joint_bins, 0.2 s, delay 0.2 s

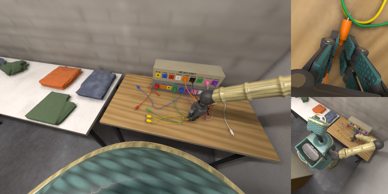R joints 119 36 32 121 -82 -42 -49, 592 -185 20, -4 7 -100, 89 45 0, 13. Torso joints 676. Base. Camera 124 23 701, 62 19 -76, 30 -96 0

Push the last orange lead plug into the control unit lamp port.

140 134 131 131 140 118 120 0 129 128 128 128
